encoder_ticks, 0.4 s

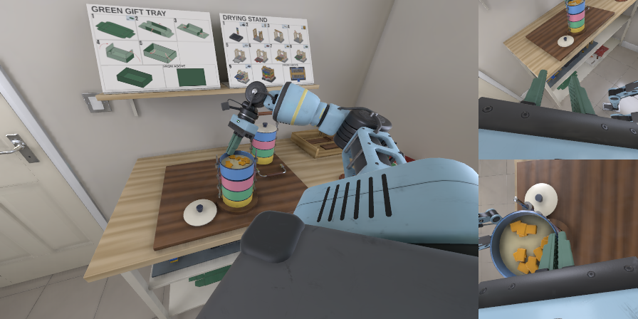R joints -19 97 55 93 -60 83 -52, 460 -469 204, 23 45 -86, 88 -47 -2, 3. L joints 92 67 -28 122 125 -70 138, 395 200 359, 22 -85 -49, -92 -1 -39, 36. Torso joints 432. Base. Head -56 32. Camera 151 -74 484, 48 -70 -53, -82 -57 0
1830,3147,2671,3110,1367,2994,1457,3,3098,2815,1725,3438,3470,1246,3618,36,432,0,0,2048,1416,2415

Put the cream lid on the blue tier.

1827,3143,2666,3114,1366,2985,1454,22,3097,2815,1725,3437,3470,1246,3618,36,432,0,0,2048,1417,2415
